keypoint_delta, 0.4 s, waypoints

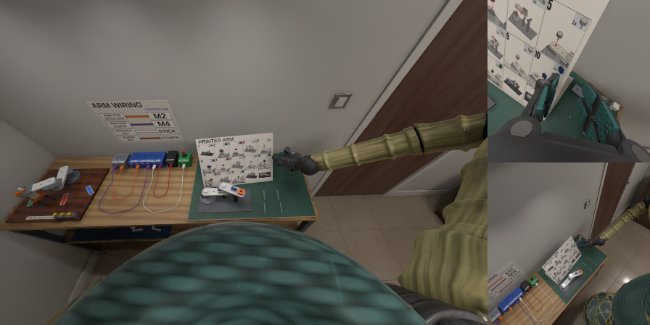R 196 703 569, -35 64 68, 89 1 46, 43. Head 4 52. Camera 883, 0 79 61, 100 0 0

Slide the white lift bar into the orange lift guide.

R573537599566500545580499495 E501500
